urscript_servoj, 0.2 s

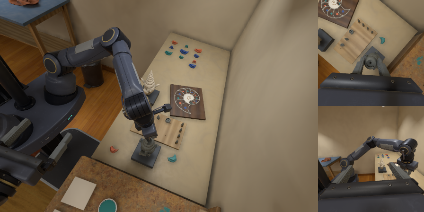R joints 45 22 45 94 49 90 74, 402 -122 440, -19 98 -7, 98 19 -2, 110. L joints 3 54 46 66 108 -90 85, 611 129 240, 20 27 -94, 67 -74 -7, 39. Torso joints 583. Base. Camera 712 -205 875, -17 58 -79, 88 45 14
servoj([0.7839, 0.3798, 0.7851, 1.6482, 0.8507, 1.5670, 1.2871]) # right
rq_move(0) # right
servoj([0.0489, 0.9491, 0.8078, 1.1466, 1.8792, -1.5643, 1.4790]) # left
rq_move(166) # left
set_torso([0.583])
set_base([0.000, 0.000, 0.0000])

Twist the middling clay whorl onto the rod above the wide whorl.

servoj([-0.0254, 1.0067, 0.7513, 1.0286, 1.9097, -1.6573, 1.7087]) # left
rq_move(179) # left
set_base([0.000, 0.000, -0.0001])
